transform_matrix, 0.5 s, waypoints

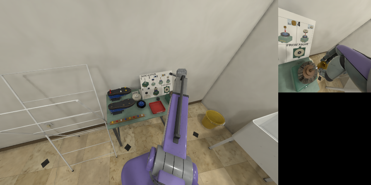R 605 -476 268, 0 0 -100, 54 -84 0, 19, tips 16 28 121, 24 63 123, 6 62 122, -8 29 64, -17 31 57. Base. Camera 33 143 881, 67 -23 -70, -33 -95 0
matrix: 0.840 0.543 -0.001 0.605 0.543 -0.840 0.004 -0.476 0.001 -0.004 -1.000 0.268; gripper: 0.019; thumb: 0.016 0.028 0.121; index: 0.024 0.063 0.123; middle: 0.006 0.062 0.122; ring: -0.008 0.029 0.064; little: -0.017 0.031 0.057
base: 0.000 0.000 0.000

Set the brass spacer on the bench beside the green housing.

matrix: 0.936 0.353 -0.001 0.562 0.353 -0.936 0.001 -0.442 0.000 -0.001 -1.000 0.269; gripper: 0.005; thumb: 0.015 0.037 0.119; index: 0.023 0.059 0.122; middle: 0.007 0.057 0.121; ring: -0.008 0.029 0.063; little: -0.016 0.031 0.057
